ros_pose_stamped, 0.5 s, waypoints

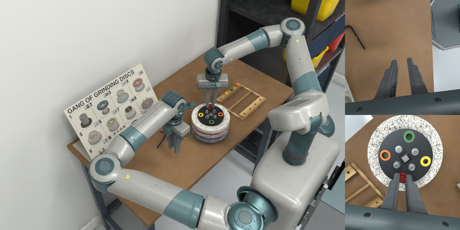R 532 -265 133, 1 0 -100, 76 66 0, 14. L 493 39 147, 0 0 -100, -100 7 0, 22. Base. Camera -75 694 1275, 45 -51 -73, -77 -64 -2
right_pose: {position: {x: 0.5320, y: -0.2648, z: 0.1328}, orientation: {x: 0.415, y: 0.910, z: 0.001, w: 0.003}}
right_gripper: {position: 0.0139}
left_pose: {position: {x: 0.4933, y: 0.0392, z: 0.1467}, orientation: {x: 0.680, y: -0.733, z: 0.000, w: 0.001}}
left_gripper: {position: 0.0218}
base: {forward: 0.0000, left: 0.0000, turn_left: 0.000}

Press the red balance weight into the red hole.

right_pose: {position: {x: 0.5323, y: -0.2651, z: 0.1278}, orientation: {x: 0.415, y: 0.910, z: 0.001, w: 0.003}}
right_gripper: {position: 0.0000}
left_pose: {position: {x: 0.4932, y: 0.0392, z: 0.1468}, orientation: {x: 0.680, y: -0.733, z: 0.000, w: 0.001}}
base: {forward: 0.0001, left: -0.0001, turn_left: 0.000}
